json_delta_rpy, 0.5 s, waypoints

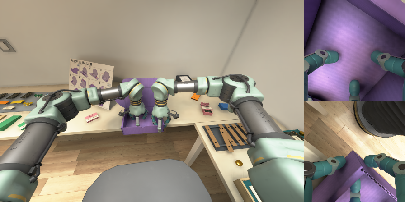R 445 -102 27, -21 0 -98, -22 97 5, 35, tips 0 -24 145, 22 12 144, -22 15 145. L 514 22 16, 1 0 -100, 53 85 1, 57, tips 0 37 146, 31 -17 145, -32 -18 145. Base. Head -7 40. Camera 107 -12 514, 76 -9 -65, -12 -99 0

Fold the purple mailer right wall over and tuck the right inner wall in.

{"right": {"position": {"x": -3.0, "y": -3.8, "z": -3.0}, "rotation": {"roll": 0.4, "pitch": -0.8, "yaw": 0.3}, "grip": 0.05, "thumb": {"thumb_x": 0.0, "thumb_y": 31.8, "thumb_z": -18.2}, "index": {"index_x": -36.5, "index_y": -20.8, "index_z": -26.3}, "middle": {"middle_x": 34.7, "middle_y": -21.9, "middle_z": -24.5}}, "left": {"position": {"x": -1.2, "y": 1.0, "z": -9.7}, "rotation": {"roll": 0.1, "pitch": 0.6, "yaw": 0.0}, "grip": 0.45, "thumb": {"thumb_x": 0.0, "thumb_y": 3.2, "thumb_z": 1.1}, "index": {"index_x": 2.6, "index_y": -2.4, "index_z": 2.2}, "middle": {"middle_x": -2.9, "middle_y": -2.3, "middle_z": 1.4}}}
